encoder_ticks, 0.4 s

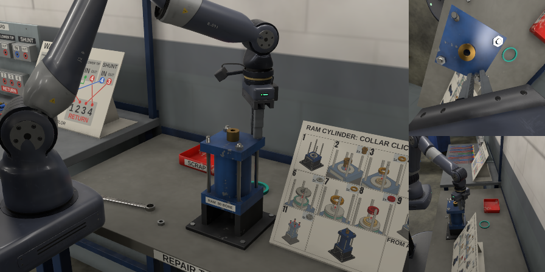R joints 40 39 73 0 69 6, 446 -323 247, -1 1 -100, 72 70 0, 17. Torso joints 561. Base. Camera -528 -850 665, 77 53 -36, 57 -82 -2
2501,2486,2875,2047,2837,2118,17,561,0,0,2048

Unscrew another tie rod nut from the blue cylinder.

2498,2485,2876,2047,2829,1558,12,561,0,0,2048
